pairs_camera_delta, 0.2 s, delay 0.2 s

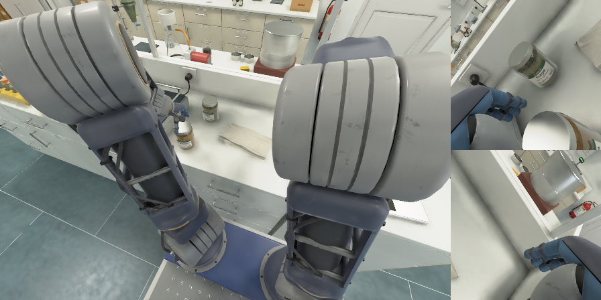R 252 -141 595, 0 60 80, 18 -78 60, 81, tips 13 -11 103, 18 87 105, 3 89 106, -10 90 102. L -175 -109 705, 0 61 80, -27 77 -58, 81, tips 12 10 103, 18 -89 104, 3 -90 105, -10 -90 102. Camera 636, 0 -60 -80

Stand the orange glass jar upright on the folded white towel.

R: position x=+0 y=+0 z=+0 thumb thumb_x=+0 thumb_y=+0 thumb_z=+0 index index_x=+0 index_y=+2 index_z=+0 middle middle_x=+0 middle_y=+0 middle_z=+0 ring ring_x=+0 ring_y=+0 ring_z=+1 | L: position x=+0 y=+13 z=+19 thumb thumb_x=+0 thumb_y=+0 thumb_z=+0 index index_x=+0 index_y=+0 index_z=+0 middle middle_x=+0 middle_y=+0 middle_z=+0 ring ring_x=+0 ring_y=+0 ring_z=+0
